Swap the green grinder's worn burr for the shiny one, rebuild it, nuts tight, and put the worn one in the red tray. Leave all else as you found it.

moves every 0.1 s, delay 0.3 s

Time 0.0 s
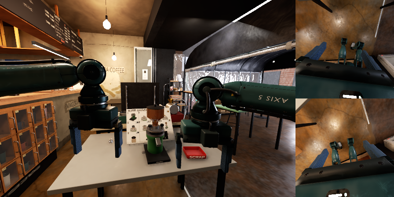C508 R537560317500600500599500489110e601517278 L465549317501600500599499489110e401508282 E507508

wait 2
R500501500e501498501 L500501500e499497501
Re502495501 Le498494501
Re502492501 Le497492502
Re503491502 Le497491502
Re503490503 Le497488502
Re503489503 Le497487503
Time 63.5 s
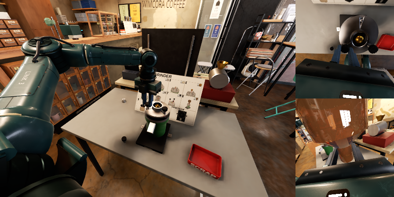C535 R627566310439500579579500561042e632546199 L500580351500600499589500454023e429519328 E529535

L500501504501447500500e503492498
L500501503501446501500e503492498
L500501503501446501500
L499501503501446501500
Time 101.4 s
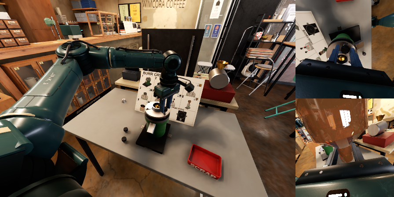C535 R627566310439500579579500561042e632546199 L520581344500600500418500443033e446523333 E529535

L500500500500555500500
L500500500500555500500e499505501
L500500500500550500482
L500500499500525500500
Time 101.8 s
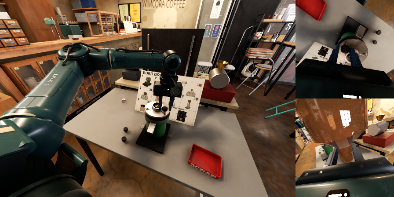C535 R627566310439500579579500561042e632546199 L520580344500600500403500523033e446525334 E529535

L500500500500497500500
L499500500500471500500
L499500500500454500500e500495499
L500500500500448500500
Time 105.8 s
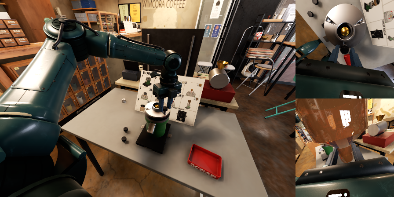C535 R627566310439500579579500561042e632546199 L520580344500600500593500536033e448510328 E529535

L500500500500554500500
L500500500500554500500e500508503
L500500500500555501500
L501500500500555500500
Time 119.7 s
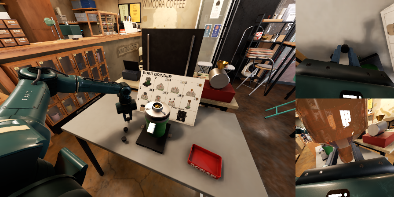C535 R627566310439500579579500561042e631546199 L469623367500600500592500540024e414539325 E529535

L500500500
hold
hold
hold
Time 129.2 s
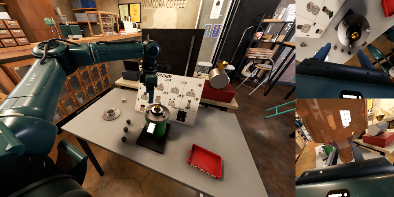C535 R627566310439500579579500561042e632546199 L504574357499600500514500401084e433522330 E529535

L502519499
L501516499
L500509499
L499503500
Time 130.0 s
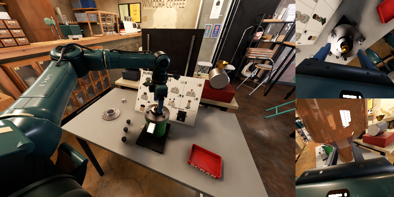C535 R627566310439500579579500561042e632546199 L512583353500600500514500401084e441525333 E529535

hold
L499505499500500499486
L498510498
L498514499
L499516499
L500515499e502503501
L500511500
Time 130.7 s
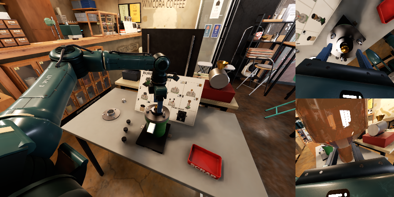C535 R627566310439500579579500561042e632546199 L512585353500600500514500401071e440526333 E529535

L500505500
hold
L500500500
L500500500500500500478
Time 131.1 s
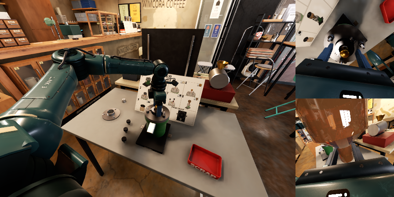C535 R627566310439500579579500561042e632546199 L512591353500600500514500401070e440528333 E529535

hold
L500499500
hold
hold
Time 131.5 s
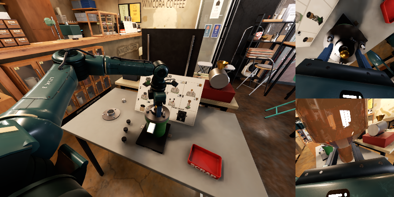C535 R627566310439500579579500561042e632546199 L512592353500600500514500401067e440528333 E529535

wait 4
L500498500
hold
hold
hold
L500490500
L500481500
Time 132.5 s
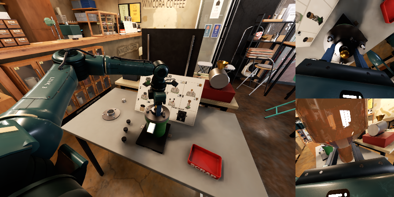C535 R627566310439500579579500561042e631546199 L512592353500600500514500401057e440528333 E529535

L500474500
L500469500
L497468500
L491471501500499500500e493487495
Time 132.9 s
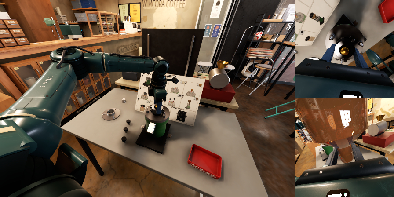C535 R627566310439500579579500561042e632546199 L512586353500600500514500401057e440527333 E529535

L477482504e482493494
L463493506e469501492
L453498507e462506490
L449499507e457508486
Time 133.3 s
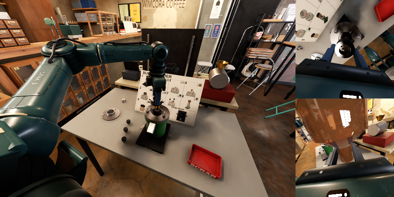C535 R627566310439500579579500561042e631546199 L509574353501600500515500401057e438522331 E529535

L447503507500500501500
L447508508
L450516507
L455525506
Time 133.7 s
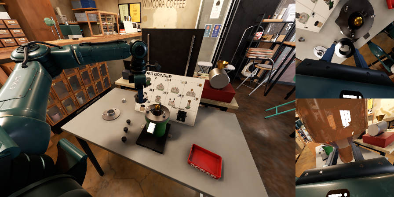C535 R627566310439500579579500561042e632546199 L488573356501600500515500401057e422524327 E529535

L461533505
L466539504
L471544504
L475545503e488512490
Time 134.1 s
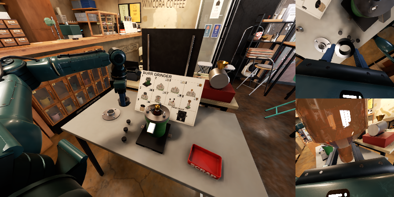C535 R627566310439500579579500561042e632546199 L467583359500600500515500401057e406531319 E529535

L477544503e490510491
L479541503e493508493
L485534502e497506497
L492525500
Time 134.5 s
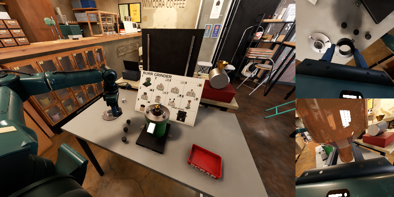C535 R627566310439500579579500561042e632546199 L454603360500600500515500401057e398539313 E529535

L496521500
L498519500
L499519499
L500519499
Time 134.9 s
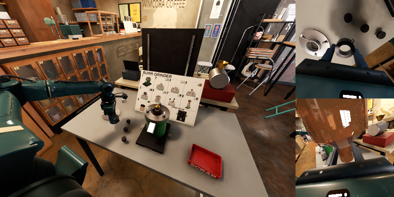C535 R627566310439500579579500561042e632546199 L449617361500600500515500401057e396541311 E529535

L501516500
L500513500500501500500
L500507500
L500502500500500500513
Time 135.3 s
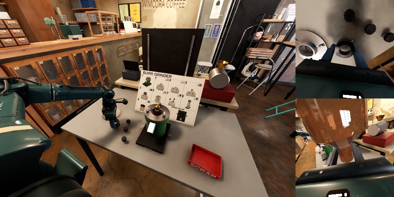C535 R627566310439500579579500561042e632546199 L448626361500600500515500401057e398543313 E529535

hold
hold
hold
hold
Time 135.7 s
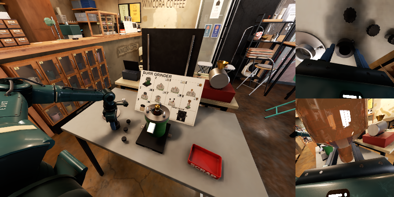C535 R627566310439500579579500561042e632546199 L448629361500600500515500401065e399544314 E529535

hold
hold
hold
L500501500
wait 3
L499492500
L499483500
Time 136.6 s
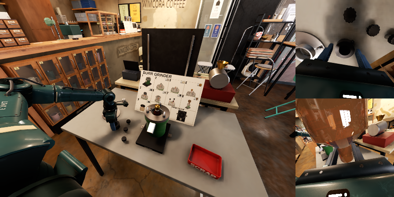C535 R627566310439500579579500561042e632546199 L448629361500600500515500401070e399544314 E529535

L500476500
L501472500500502500482
L504469500500507500500
L508467499500514500500
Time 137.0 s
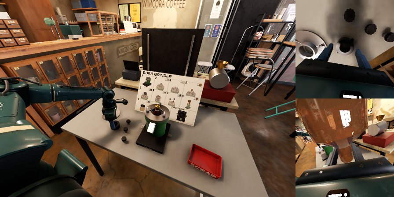C535 R627566310439500579579500561042e632546199 L448624361500600500515500401070e398543313 E529535

L514462498500526500500e503490502
L520458498500537500500e507486506
L523456498499542500500
L523456497499543501500
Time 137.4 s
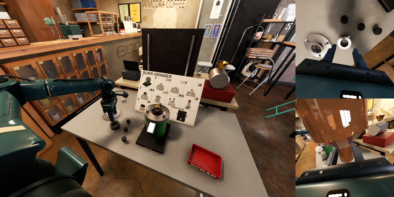C535 R627566310439500579579500561042e632546199 L451610361500600500498500400052e396542311 E529535

L525458497500543501500
L527462496500543500500
L531468496499544500500
L535474496499544500500e524484515
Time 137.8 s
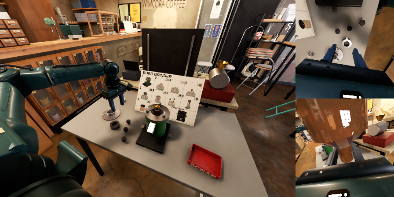C535 R627566310439500579579500561042e632546199 L461590360500600500439500421052e400536315 E529535

L539480495500543500500e527484515
L541485494500543500500e529487515
L545492494499543500500e534489516
L548497494499543500500
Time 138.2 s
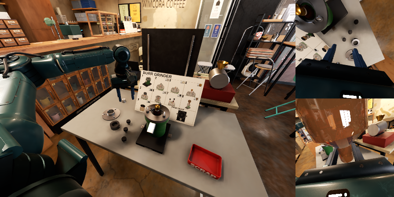C535 R627566310439500579579500561042e632546199 L475577358500600500403500476052e409530321 E529535

L550499494500543499500
L548500493500541499500
L540503494500534500500
L530507496500526500500e527500506
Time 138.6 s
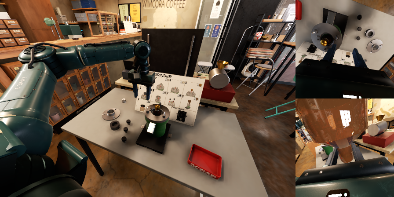C535 R627566310439500579579500561042e631546199 L495573356499600500409499541052e424525328 E529535

L517511498500515499500e514501503
L506512499500506499500
hold
L499502500
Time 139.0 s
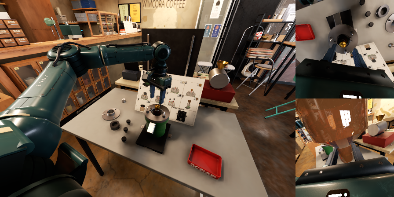C535 R627566310439500579579500561042e631546199 L512575354499600500437500578052e439525333 E529535

L500500500
hold
hold
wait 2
L500505500500500500486
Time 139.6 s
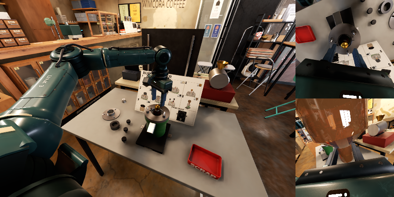C535 R627566310439500579579500561042e632546199 L512578354500600500439500580052e440526333 E529535

L500509499
L499513499
L499514500
L500513500
L500509500
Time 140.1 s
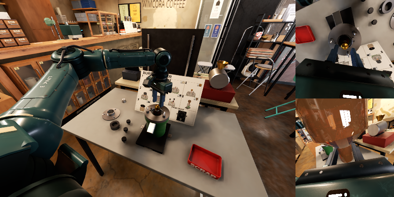C535 R627566310439500579579500561042e632546199 L512581353500600500439500579038e440527333 E529535

L500505499
hold
hold
L500499500500500500477
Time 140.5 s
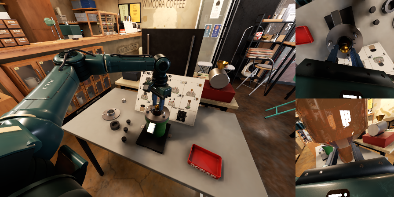C535 R627566310439500579579500561042e631546199 L512586353500600500439500580038e440529334 E529535

hold
hold
hold
hold
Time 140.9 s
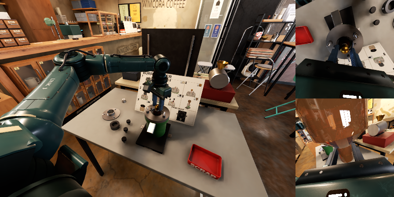C535 R627566310439500579579500561042e632546199 L512586353500600500439500579031e440529334 E529535

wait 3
L500500500500477500500e500496499
L500500500500454500500
L500500500501446500500
L500500500501446500500e500494499
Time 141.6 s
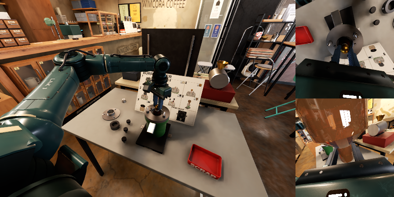C535 R627566310439500579579500561042e632546199 L512586353500600500439500579024e440529334 E529535

L500500500500446500500
L500500500500445500500
L501500500500445500500e502495499
L501500500500446500500
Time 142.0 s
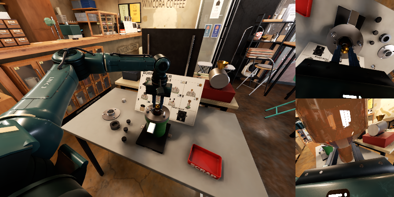C535 R627566310439500579579500561042e632546199 L512586353500600500401500516024e440527333 E529535

L501500500500446500500e501493498
L501500500500446500500
L502500500501445500500
L502500500501445500500e503494499
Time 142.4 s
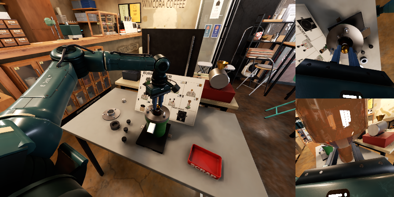C535 R627566310439500579579500561042e632546199 L512586354500600500421500438024e441525333 E529535

L502500501500446499500
L502500501501446499500e501492498
L502500501501445499500
L502501501501446500500e502493498
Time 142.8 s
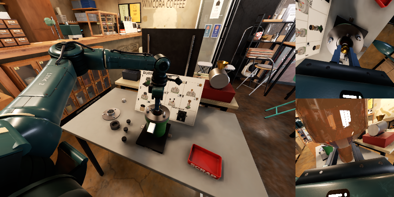C535 R627566310439500579579500561042e632546199 L512586353499600500493500400024e441523332 E529535

L502501501501446500500
L502501502501445499500e503493498
L501501502501445499500
L501501502501446500500e503491497
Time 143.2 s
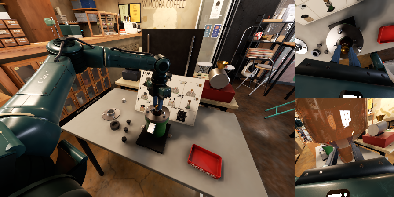C535 R627566310439500579579500561042e632546199 L512586353499600499569500427024e442520332 E529535

L501501502501446500500
L501501502501445500500
L500501502501445500500e504491497
L500501502501446500500e502494498
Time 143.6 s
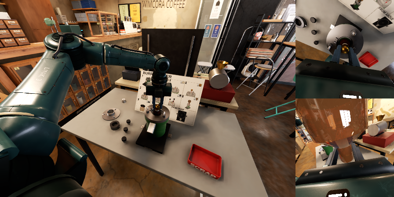C535 R627566310439500579579500561042e632546199 L512585353500600499600500502024e443516331 E529535

L500501502501446500500
L500501501501449500500
L499501501501468500500
L499501501500489500500
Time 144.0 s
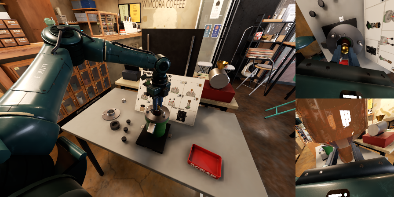C535 R627566310439500579579500561042e631546199 L512585353500600500566500575024e443514330 E529535

hold
hold
L499501501500523500510
L499501501500546500500
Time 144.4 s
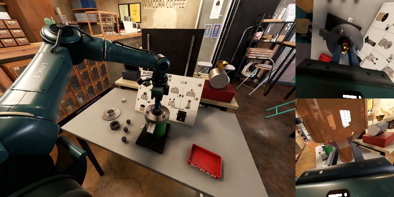C535 R627566310439500579579500561042e631546199 L512585353500600500523500597024e444513329 E529535

L499501501500554500500
L500501501500555500500e498508503
L500501502500555500500
L500501502500555500500
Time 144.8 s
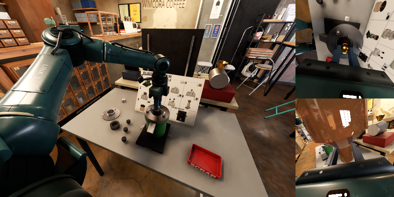C535 R627566310439500579579500561042e631546199 L512585353500600500553500585024e443515330 E529535

L500500500500554500500e499506502
L500499500500554500500
L500499500500554500500
L499501500500553500500e499505501
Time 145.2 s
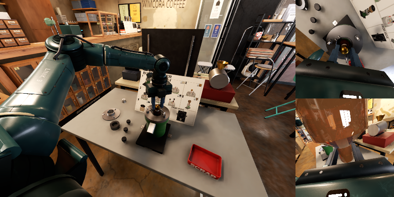C535 R627566310439500579579500561042e631546199 L512586354500600500598500518034e442519331 E529535

L500500500500553500500
L500499500500554500500
L500500500500554500500e499506502
L500501500500554500500
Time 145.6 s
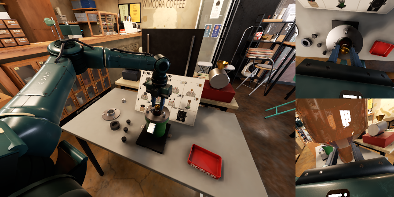C535 R627566310439500579579500561042e632546199 L512586353500600500580500440034e441521332 E529535

L500500500500554500500
L500500500500553500500e500504501
L500500500500553500500
L500500500500554500500
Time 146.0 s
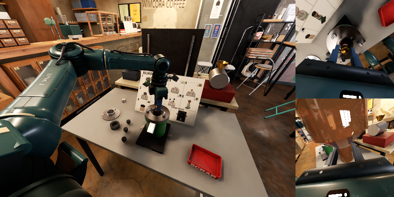C535 R627566310439500579579500561042e632546199 L512586354500600500511500401034e441524333 E529535

L499500500500554500500e500504501
L500499500500554500500
L500500500500554500500e499502500
L500501500500553500500
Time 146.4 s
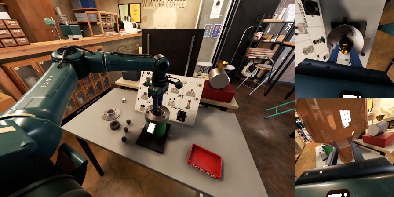C535 R627566310439500579579500561042e631546199 L512586354500600500435500424034e440527333 E529535

L500500500500553500500
L500500500500554500500e500504501
L499500500500554500500
L500499500500549500481
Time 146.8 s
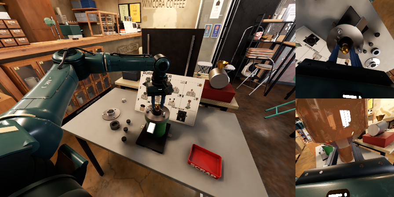C535 R627566310439500579579500561042e632546199 L512586353500600500400500496034e440528334 E529535

L500500500
L500500500500497500500e499496499
L499500500500471500500e500495499
L500500500500454500500
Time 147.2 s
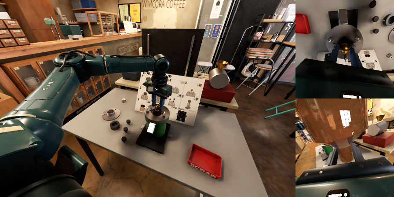C535 R627566310439500579579500561042e632546199 L512586353500600500427500568032e440530334 E529535

L500500500500448500500e500496499
L500500500500447500500
L500500499501446500500
L501500499501446500500e501494499
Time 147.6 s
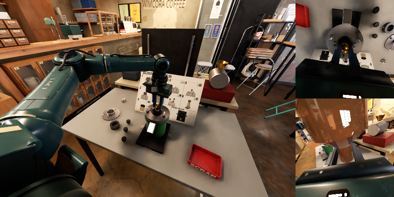C535 R627566310439500579579500561042e632546199 L512585354500600500408500540024e440529334 E529535

L501500499500447500500
L501500500500447499500
L501500500500446499500e501495499
L502500500500446499500
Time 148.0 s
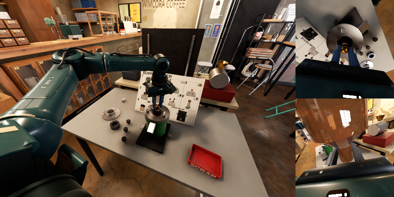C535 R627566310439500579579500561042e632546199 L512585353500600500408500460024e440527333 E529535

L502500500500447499500e502494499
L502500500500447499500
L502500501501446500500
L502500501501446500500e502493498
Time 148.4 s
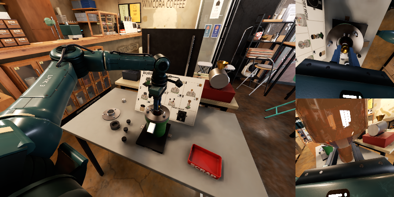C535 R627566310439500579579500561042e632546199 L512585353499600500466500406024e440525333 E529535

L502500501501447499500
L502501502501447499500
L502501502501446500500e502492498
L502501502501446500500
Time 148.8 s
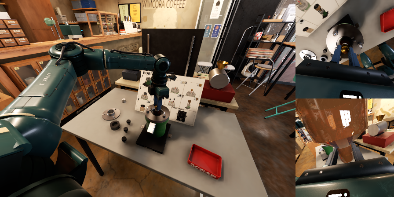C535 R627566310439500579579500561042e632546199 L512585353499600499545500411024e441523332 E529535

L502501502501447500500
L501501502501447500500e502493498
L501501503501446500500
L500501502501446500500e503491497
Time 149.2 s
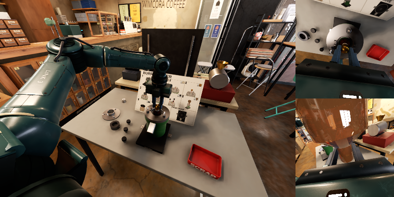C535 R627566310439500579579500561042e632546199 L512585353500600499596500472024e442520332 E529535

L500501502501446501500
L500501502501447501500
L500501502501447500500e503491497
L499501502501450500500
